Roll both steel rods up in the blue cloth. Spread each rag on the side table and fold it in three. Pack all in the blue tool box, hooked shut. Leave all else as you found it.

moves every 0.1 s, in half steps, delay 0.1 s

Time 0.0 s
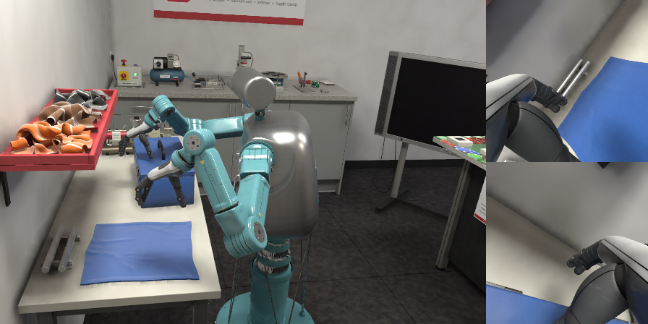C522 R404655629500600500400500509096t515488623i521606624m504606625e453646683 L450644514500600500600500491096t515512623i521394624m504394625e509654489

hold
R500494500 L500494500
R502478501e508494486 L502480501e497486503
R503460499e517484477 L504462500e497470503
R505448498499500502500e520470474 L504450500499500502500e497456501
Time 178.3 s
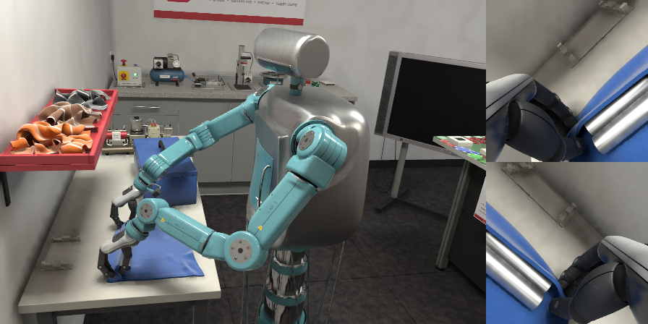C522 R410690558500600500402500480007t516536625i521558626m504558625e468631628 L421690494500600500598500519011t516466624i521439625m504442625e510648465

R496504498t500505500i500493500m500495500 L496502498t500495500i500504500m500505500
Rt500506500i500493499m500495500 Lt499495500i500505500m500505500
Rt500508499i500492498m500494500 Lt499494500i500505500m500506500
Rt500504499i500496499m500494500 Lt499493499i500506500m500506499
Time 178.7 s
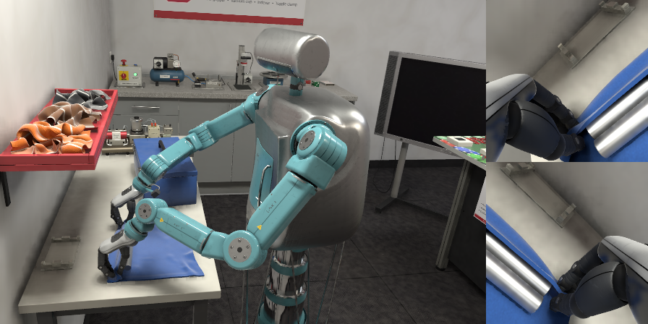C522 R409691558500600500402500480001t515538626i522554627m504554626e468631627 L420690494500600500598500519004t515464625i521443626m504446626e509648465

Rt500505498i499496499m500495499 Lt500497499i500507499m500507499
Rt500510497i499493498m500497498 L500504500i500508499m500502499
Rt500515495i499490496m500496497 Lt500491498i500506498m501503499
Rt501517495i499490496 Lt500485496i500507497m501503498
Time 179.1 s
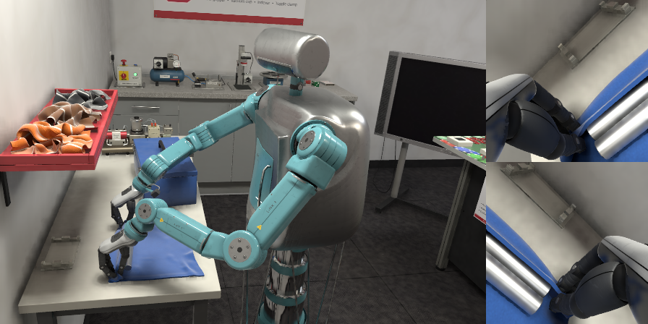C522 R409691558500600500402500480000t515537626i522552626m504551626e468631627 L420690494500600500598500519003t515466626i521446627m504450626e509648465

Lt501483495i499509496m500504498
R501502503t501519494i498488495m501495497 L502502501t501481494i499511496m500505497
R501498503t502527490i497482493m501492496 L502498501t502473490i498517493m500508496
R501494503t502531487i497478491m501490495 L503494499t502470487i498520491m501510495
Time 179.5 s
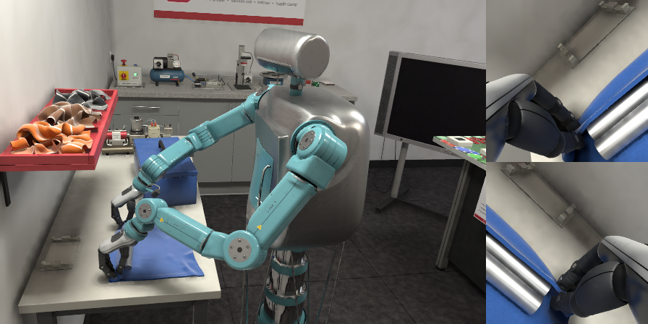C522 R409690558500600499402500480000t516539626i522553626m504552626e468631627 L420690494500600500598500519000t516462625i521445626m504450626e509648465

R500486500502502501500t502531486 L503488499t502471487
R500482500t501531486 L503484499t502471487
R500480500i496479490 L502480501
R501484503 L502482501502500501500
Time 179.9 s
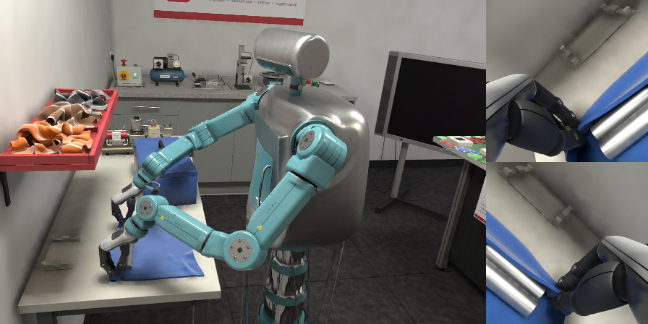C522 R410688558500600500402500481000t515540626i522552626m504550625e468631628 L421688494500600500598500519000t517461625i523446626m503451625e509648465

R499488502 L500488500
R499494502 L500494500
Rm500491495 L500496500
hold
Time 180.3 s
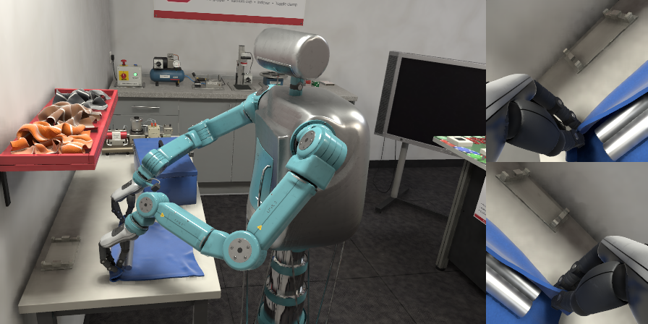C522 R410685559500600500402500481000t515540625i522553626m504550625e467630628 L421685494500600500598500519000t517461625i523446626m503451625e509648464

R500500500
Rm502492496
hold
hold
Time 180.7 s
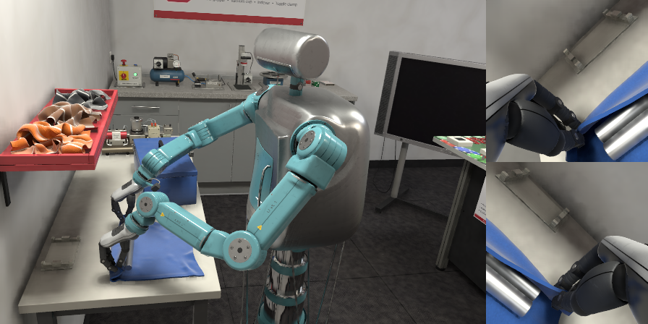C522 R409685559500600500402500481000t514540625i522553626m503549625e467630628 L421685494500600500598500519000t517461625i523446626m503451625e509647464

hold
R500494500 L500494500
R497488501 L501488498
R496482500 L499480497
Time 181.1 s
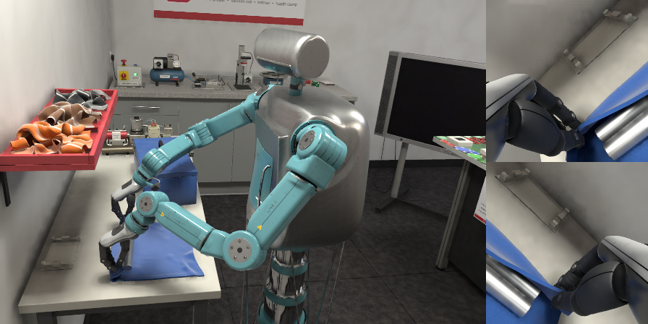C522 R409685559500600500402500481000t514540625i522553626m503549625e467630629 L421684494500600501598500519000t517461625i523446626m503451625e509647464

R496478500 L499476497
R497476501 L501474498
R498478504 L501474498498498499500
R499482502 L501480498
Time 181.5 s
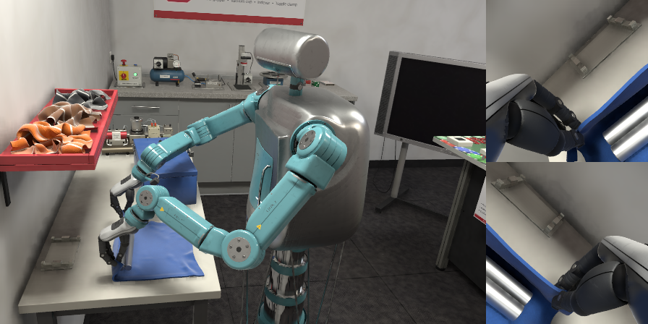C522 R409680559500600500402500481000t514540625i522553626m503549625e466628629 L421680494500600500598500519000t517461625i523446626m503451625e508647463

R499488502 L500486500
R503494503 L507494499
R511498505 L513498499
R517502505 L521502503
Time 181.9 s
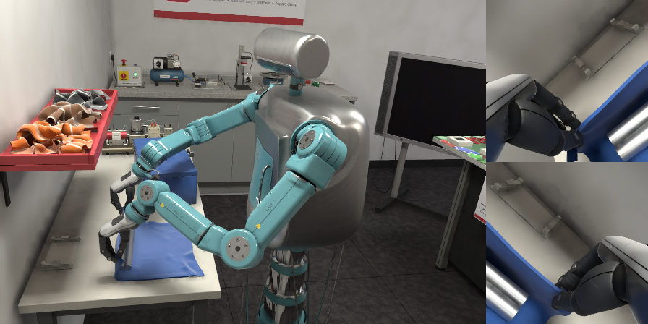C522 R409678559500600500402500481000t514540625i522553626m503549625e466627630 L422677494500600500598500520000t517461625i523446626m503451625e507646463

R521502507 L524502504
R521506507 L524506504
R520510504 L523510503
R516514503 L519514502
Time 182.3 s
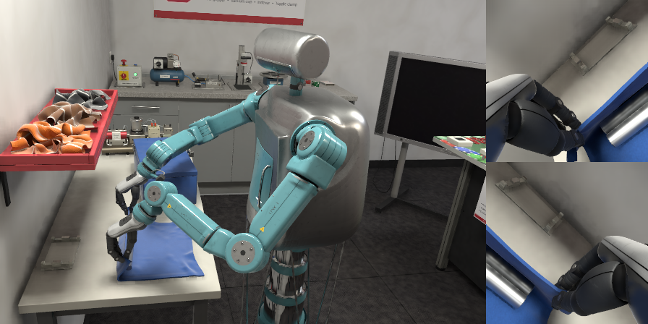C522 R413679560500600500402500481000t514540625i522553626m503549625e468628632 L427678494500600500598500520000t517461625i523446626m503451625e511648462

R514516504 L516518503
R514516504 L514520502
R512516503 L513518501
R509518504 L511520500
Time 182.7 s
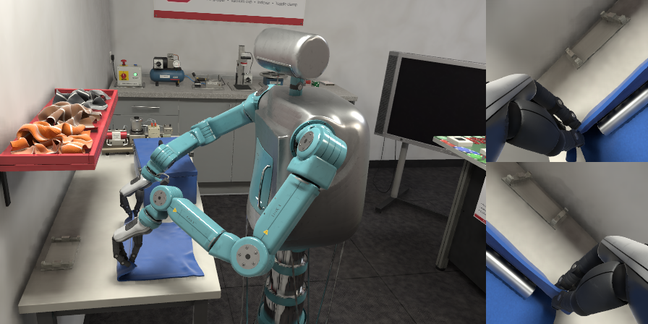C522 R417682561500600500402500481000t514540625i522553626m503549625e469629633 L430682495500600500598500520000t517461625i523446626m503451625e514650461

R507518503e502502505 L510520502
R505516502e503500503 L508518501
R504512502e504502502 L504516500
R504510500e504504502 L503512499
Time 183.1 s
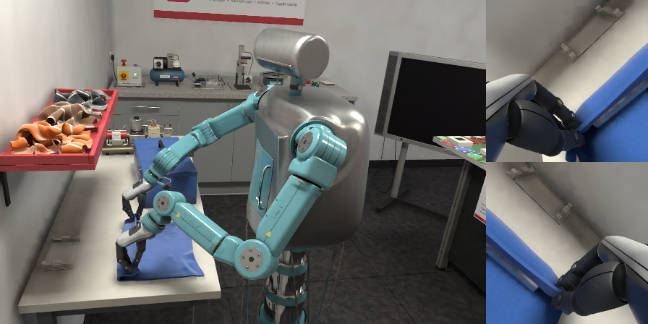C522 R418685561500600500402500481000t514540625i522553626m503549625e470630634 L432685495500600500598500520000t517461625i523446626m503451625e516651461

R502508501 L503508499
L501504498
hold
hold
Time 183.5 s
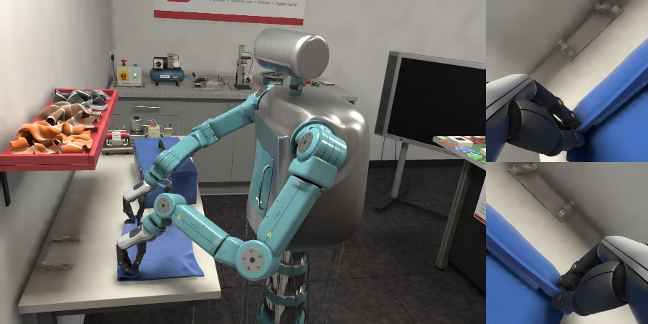C522 R418687561500600500402500481000t514540625i522553626m503549625e471631634 L432687495500600500598500520000t517461625i523446626m503451625e517652461

hold
L500500500
Rt504530487i497478490
R504500502t502516495i499491497m501504500 L504500500t500485494i498507497m501497499
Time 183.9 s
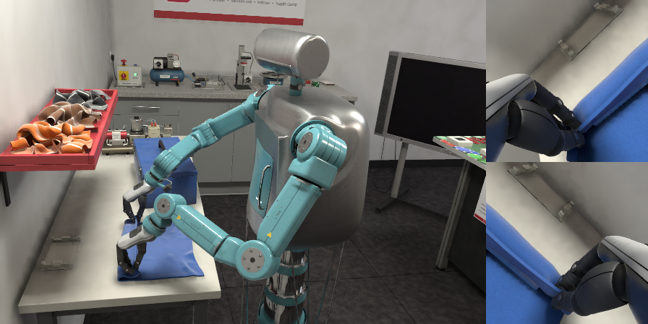C522 R418687561500600500402500481000t514540625i522553626m503549625e471631634 L432687495500600500598500520000t517461625i523446626m503451625e517652461

R507500503t500483502i500520502m500528503 L511500500t498517502i499480502m500471503
R514500504498500499500t501463501i500536501m500546501 L514498502500502500500t498541500i500460500m500454500
R520498504t501453499i500541499m501540500 L518496504t498546499i499461499m501460499
R523494502t500465497i499528497 L521494507i499471497m501478498
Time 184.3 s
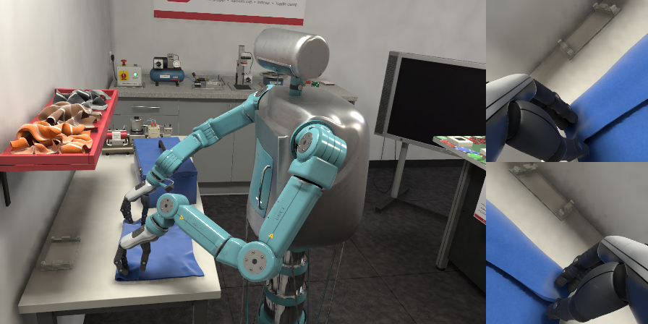C522 R420687562500600500402500481045t515520628i522577629m503583628e471631635 L434687496500600500598500520049t515483627i523419628m503418628e518652461

R524490500i499515497m501510498 L523490508t500514498i499488498m501489499
R524488500m500505499 L522488510m500495499
R522488499500498500500 L519488513500502500500e505498493
R521492496500494500500 L513492515500506500500
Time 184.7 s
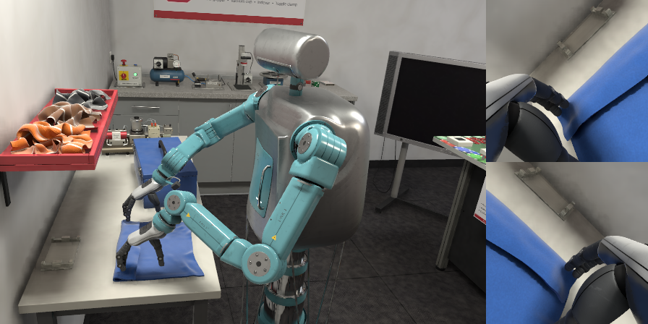C522 R425684562500600499402500480089t515494624i521598626m504599626e473631637 L439685497500600500598500519090t515506624i522400626m504401626e521653460

R522494494501492498500 L511494514501508498500
R521496492501490498500t500501500 L510496517501510498500
R520496489501490498500 L509494519501510498500
R520496485501490498500 L510494522501510498500
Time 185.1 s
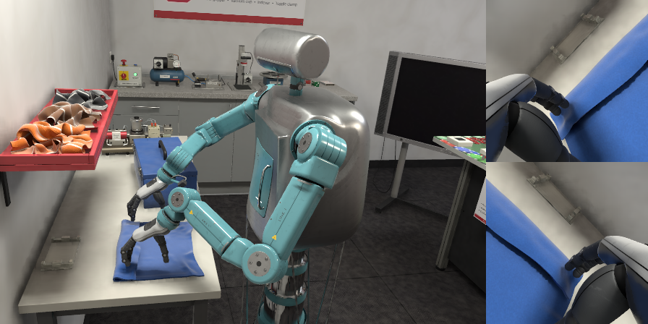C522 R430683561501600500403501474090t515494624i521599625m504599625e473631638 L442683501501600500599499513090t515506625i522400626m504401625e521653459

R519496482501490498500 L509496524501510498500
R519498478501490498500 L508498526499510497500
R517498477501490498500 L508498527499510497500
R516498474501488498500 L507498529501510498500
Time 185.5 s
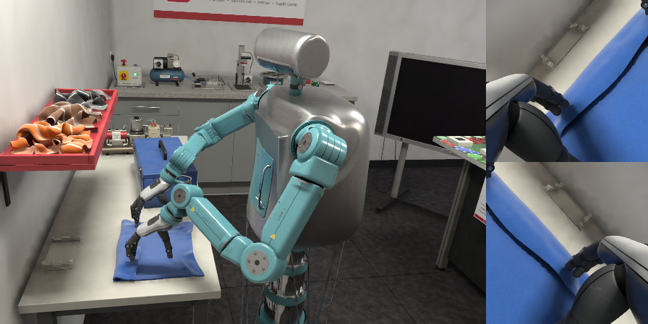C522 R434683557502600501405502468089t515495624i521599625m504599625e473631637 L443682506502600500600498506090t515506625i522400626m504401625e521653460

R515498472501490498500 L504498530501510498500
R512498473500492500500e489500484 L503498528501510498500
R510498478498492499500 L503500523500508500500
R507500484 L504500517500504500500
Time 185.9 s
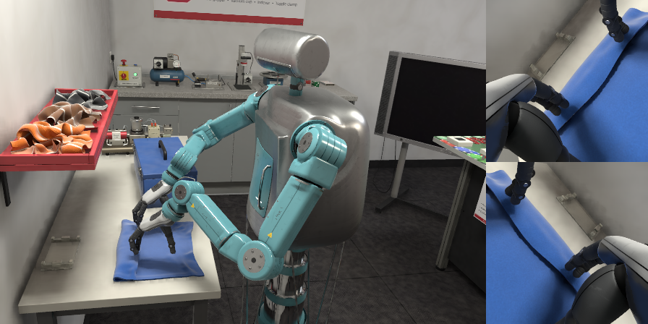C522 R437682551502600501408503461089t515495624i521599625m504599625e471632633 L445682512503600500600497499090t515506625i522400626m504401625e519653463

R505500489501496498500 L501500512500504500500
R502500495 L499500506
L499500502
hold
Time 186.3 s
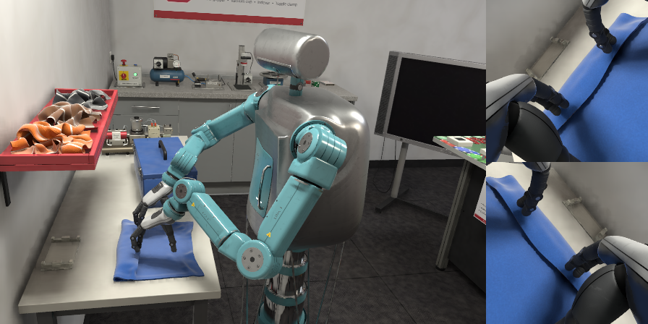C522 R438682549503600501409504459089t515495624i521599625m504599625e470632632 L445682514503600500600497496090t515506625i522400626m504401625e518653464

R500500500
hold
R498502499 L498502499
R498504499 L498504499
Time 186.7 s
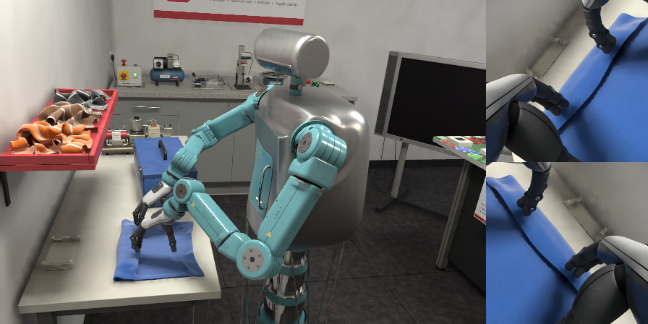C522 R438682549503600501409504459089t515495624i521599625m504599625e470632632 L445682514503600500600497496090t515506625i522400626m504401625e518653464

R496508498 L496506500
R494510499 L494510499501498498500
R494512499 L492512499
R494512499 L493512497
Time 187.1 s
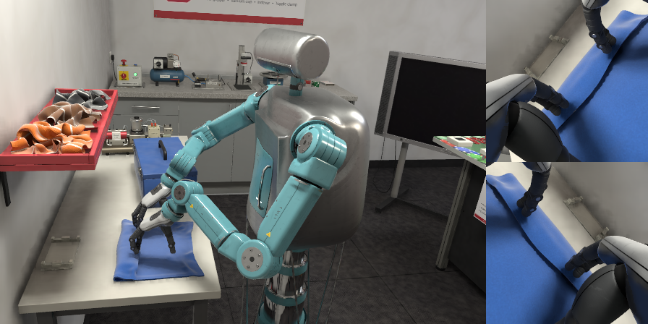C522 R437684549503600501409504459089t515495624i521599625m504599625e471632631 L444684514504600500600496497090t515506625i522400626m504401625e518653464

R495514498499502502500 L495514498
R493516497 L495516498
R492512499500500500500 L494512499
R491506500 L492506499
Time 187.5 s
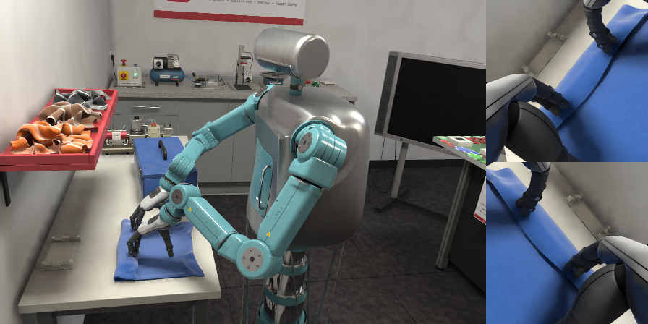C522 R435687549503600501409503459089t515495624i521599625m504598625e471634631 L442687513504600500600496497090t515506625i522400626m504401625e518654465

R487500499 L488500497
R485498495 L484498497m500499501
R485496495 L482498496
R484496497m500502500 L484498497m500498501
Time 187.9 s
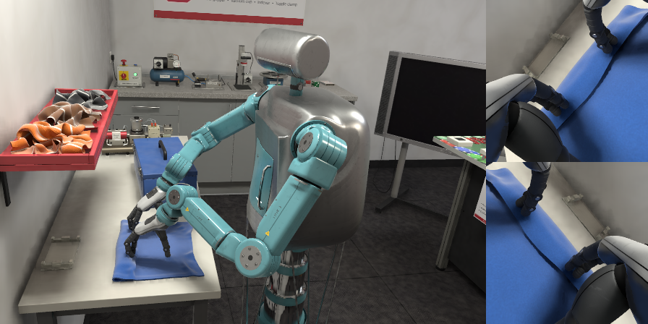C522 R433686548503600501409503459089t515495624i521599625m504598625e470633630 L440686513504600500600496497089t515506625i522401626m504402625e517653465

R484498497m500503500 L486498498i499500499
R484500497 L484500497m499497500
R482500496 L484502497
R482502496m500503500 L484502497
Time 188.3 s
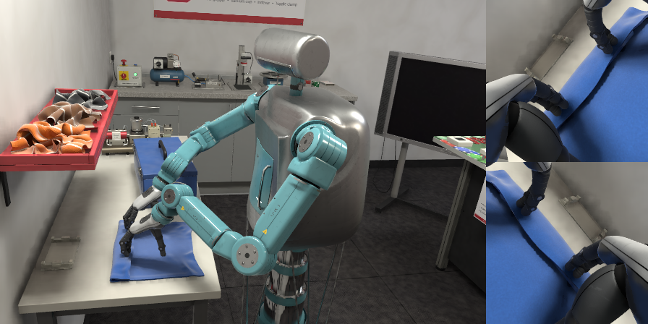C522 R430686548503600501409503459089t515495624i521599625m504598625e469633629 L437685512503600500600497497089t515506625i521401625m504401626e515652466

R486502498 L486502496
R492502499 L490502498
R496498498 L495498498
R498494499 L498494499i501500501
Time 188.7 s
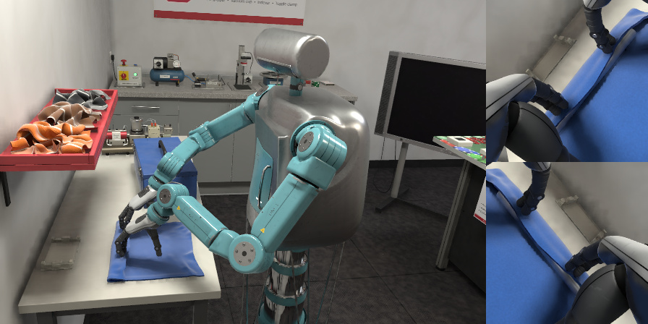C522 R427685547503600501409503459091t515495624i521600625m504601625e469632627 L434685512503600500600497497090t515506625i521401625m504400626e513651466

R498488499m500499500 L500490500
R498484499m500498500 L500486500m501500499
R500482500 L500484500m501501500
R500484500 L498484499
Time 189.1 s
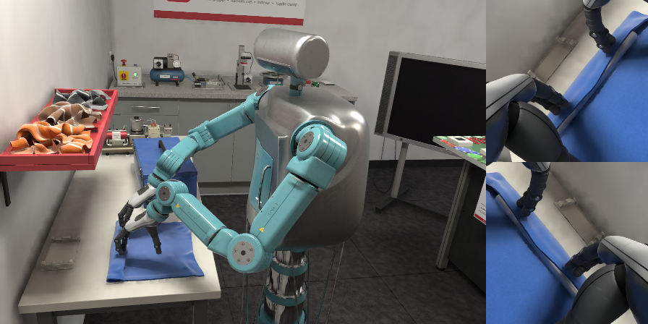C522 R427683547503600501409503459090t515495624i521599625m504600625e468631627 L434683512504600500600496497091t515506625i522400626m504399625e512651466

R500488500 L500488500m500501500
R500494500 L500492500
R500496500
hold
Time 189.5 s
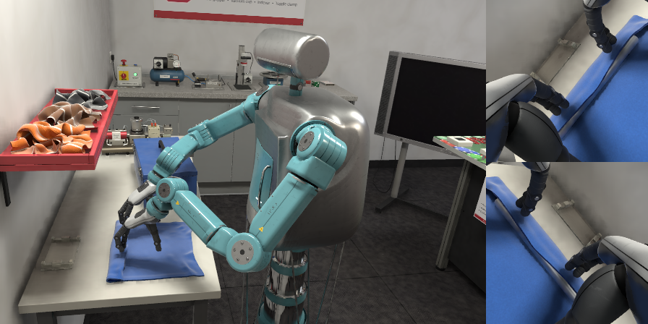C522 R427681547503600501409503459090t515495624i521599625m504600625e467630628 L434681512504600500600496497090t515506625i522401626m504401625e511650466

hold
hold
R507500505500502500500t500506500i500495500m500495500 L507498499500498500500t500495500i500504500m500505500
R514500508500504500500t500512500i500489500m500489500 L516498498499496502500t500490500i500509500m500511500
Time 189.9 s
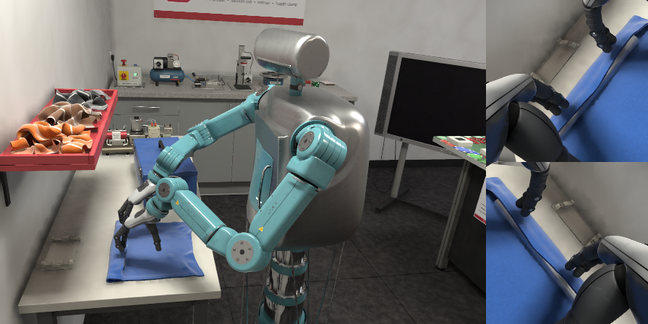C522 R427680547503600501409503459089t515495624i521599625m504600625e467630628 L434681512504600500600496497090t515505625i522401626m504401625e511650466

R522500514499506502500t500513500i500488500m500488500e506498516 L526498496499494502500t500489500i500510500m500512500
R530500517499506502500t500512500i500488500m500488500 L536498494499494502500t500490499i500510499m500512500
R532498521499508502500t500512500i500488500m500488500 L540498494499492502500t500490500i500510500m500512500e527508483
R536500522500508500500t500512500i500488500m500488500 L544500495501492503500t500489500i500511500m500512500
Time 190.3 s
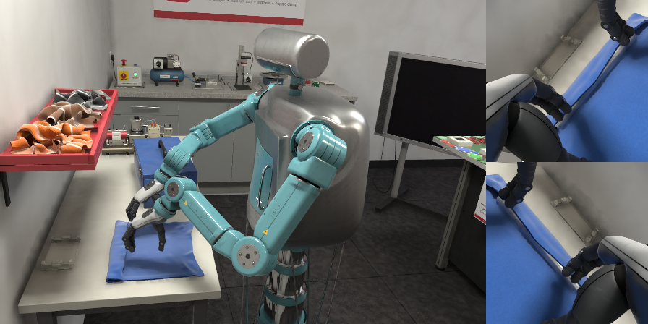C522 R432680550502600500407502463060t515510624i521585625m504585625e469630631 L440680511502600500600498502064t515493624i521413625m504415625e515652465

R539500521499510502500t500510500i500488500m500488500 L542498494501490503500t500489500i500512500m500512500
R539500521501510503500t500508500i500495500m500495500 L544500495500490500500t500490500i500512500m500505500
R539500521501510503500t500502500i500495500m500495500 L544500495499490502500t500492500i500506500m500505500
R539500520500508500500t500502500m500497500 L544500495499492502500t500498500i500504500
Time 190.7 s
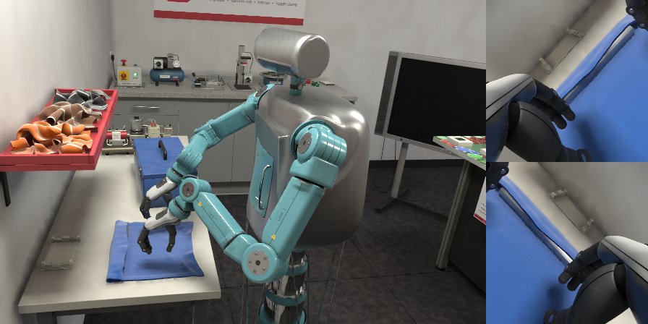C522 R440680555500600500405500470037t515521624i521573625m504574625e473632635 L449680509501600500600499509038t515481624i521427626m504427625e522654462

R541502520500508500500i500497500m500498500 L543502497500492500500t500497500
R539502520500508500500t501510498i500493498m500496499 L543504497500492500500t500496499i500505499m500502499
R542508519500506500500t500502500i500499500m500499500 L545508498500494500500t500499500i500501500m500501500
R544512519500506500500i500502500e516508514 L545512498498494499500
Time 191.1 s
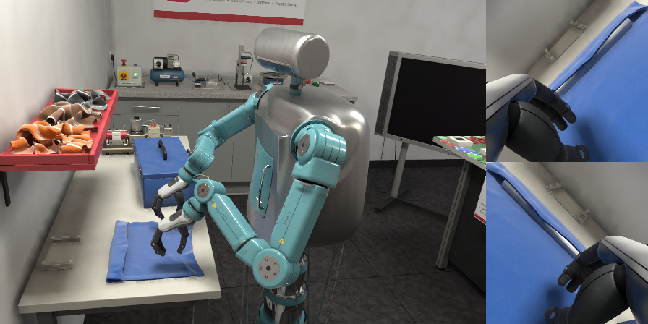C522 R448680559500600500403500475028t515526624i521567625m504570625e476634639 L458680509499600500599500514031t515476624i521431625m504430625e529656461

R545516518502506501500 L542516499498494499500t500501500
R539520515502506501500i500502500 L539518500
R529522513500504500500t500499500 L530522500500496500500
R523526508501504498500 L522526501500496500500
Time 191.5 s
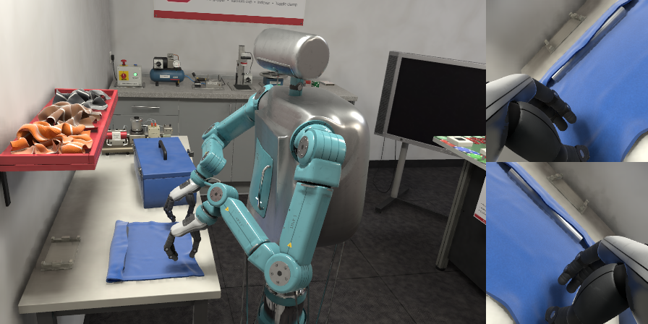C522 R457684562499600500402499479031t515524624i521570625m504570625e480637641 L467684508500600500598500518032t515477624i521430626m504430625e536658460

R514528504 L513528501
R506528501 L506528501e511498494
R502522501 L504522502e505498493
R502516501 L502516501
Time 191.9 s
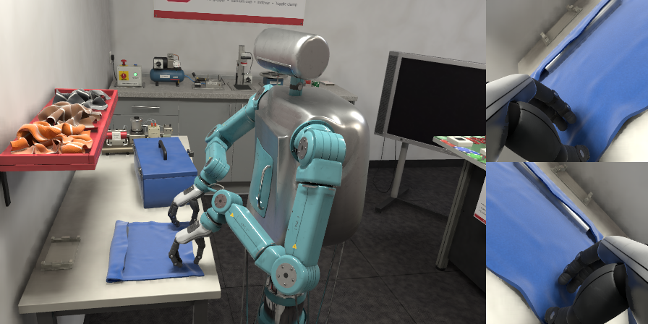C522 R459690563500600501402500481032t515523624i521570625m504570625e483639642 L469689509500600500598500519032t515477624i521430626m504430625e540659459

R500508500
hold
R500500500
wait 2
R500504500 L500504500
R500506500 L500506500
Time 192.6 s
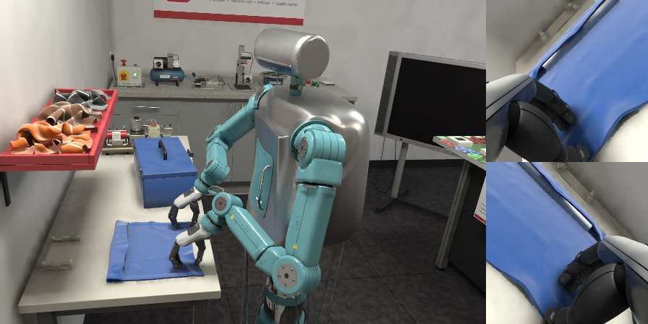C522 R460691563500600500402500481032t515523624i521570625m504570625e484639642 L470691509500600500598500519032t515477624i521430626m504430625e541659459

R500508500 L500508500
R500508500 L500508500i500499500
Lm500499500
hold
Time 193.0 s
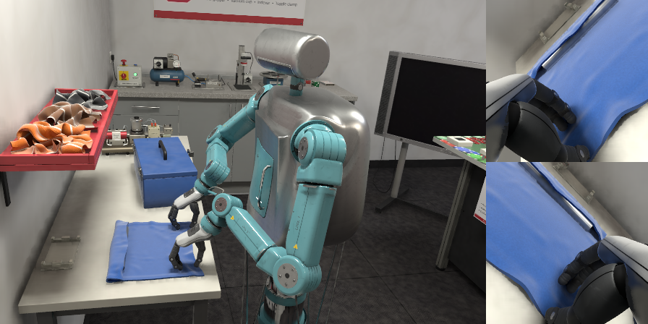C522 R460692563500600500402500481032t515523624i521570625m504570625e484639642 L469691509499600500598501519032t515477624i521431625m504430625e541659459

Rm500501500
Ri500500501 Lt500499501
Rt500503500i500499500m500498500 Lt500498501i500502500m500502501
R498506499t500505500i500496500m500496500 L498506499t500495500i500505500m500504500
R496506500i500495500 L496506498t500494500
R494506499t500505500m500496500 L495506498t500493500i500505500m500505500
R494506499t500504500i500496500m500496500 L495506498i500505500m500504500
